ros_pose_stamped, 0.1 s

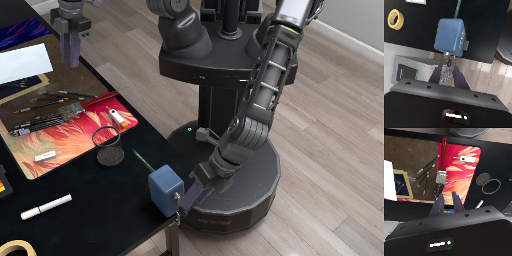R 258 -471 976, 20 -18 -96, 45 89 -8, 25. L 620 -62 843, 12 -43 -89, -64 65 -40, 32. Camera 1132 -9 1644, -69 -7 -72, -11 99 0
right_pose: {position: {x: 0.2585, y: -0.4705, z: 0.9760}, orientation: {x: 0.223, y: 0.965, z: -0.068, w: 0.118}}
right_gripper: {position: 0.0247}
left_pose: {position: {x: 0.6197, y: -0.0619, z: 0.8427}, orientation: {x: 0.348, y: -0.909, z: 0.229, w: 0.024}}
left_gripper: {position: 0.0322}

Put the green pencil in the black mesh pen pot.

right_pose: {position: {x: 0.2434, y: -0.5032, z: 0.9499}, orientation: {x: 0.281, y: 0.944, z: -0.091, w: 0.147}}
right_gripper: {position: 0.0217}
left_pose: {position: {x: 0.6066, y: -0.0571, z: 0.8864}, orientation: {x: 0.352, y: -0.917, z: 0.186, w: 0.003}}
